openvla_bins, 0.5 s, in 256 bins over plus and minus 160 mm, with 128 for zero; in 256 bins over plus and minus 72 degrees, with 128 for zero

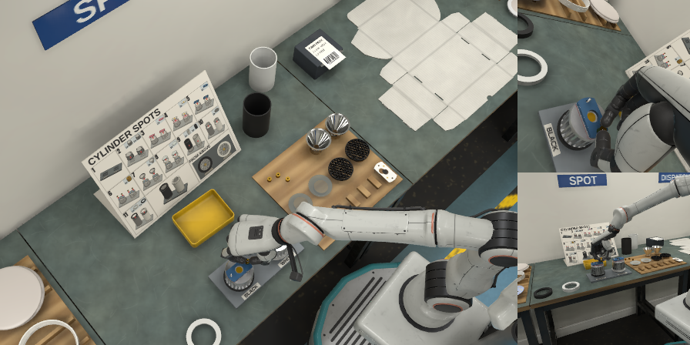R -31 235 1536, -5 46 89, -99 -13 2, 0, tips 24 51 154, 26 80 156, 9 62 98, -14 59 86, -31 57 78. Base. Camera 1566, 4 -45 -89

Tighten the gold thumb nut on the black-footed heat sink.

129 128 128 126 148 167 1 129 129 129 128 128 128 128 128 128 128 128 128 128 128 128 128 128 128
